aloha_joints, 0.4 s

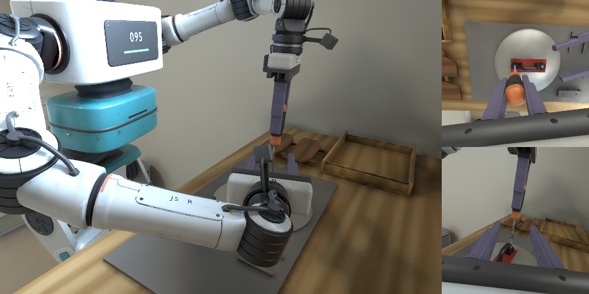R joints 62 39 -75 61 -17 76 -103, 517 -77 162, -14 99 -4, 99 14 0, 60. L joints 112 11 -106 75 115 -85 57, 502 32 198, -1 -1 -100, -4 -100 1, 29. Torso joints 320. Base. Camera 600 -634 416, -31 87 -39, 94 35 3
[1.954, 0.195, -1.852, 1.306, 2.001, -1.487, 0.998, 0.23, 1.081, 0.681, -1.315, 1.070, -0.293, 1.332, -1.802, 0.47, 0.320, 0.000, 0.000, 0.000]

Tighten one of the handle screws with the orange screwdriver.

[2.021, 0.187, -1.951, 1.328, 2.084, -1.413, 1.892, 0.00, 1.080, 0.680, -1.315, 1.068, -0.293, 1.333, -1.804, 0.47, 0.320, 0.000, 0.000, 0.000]
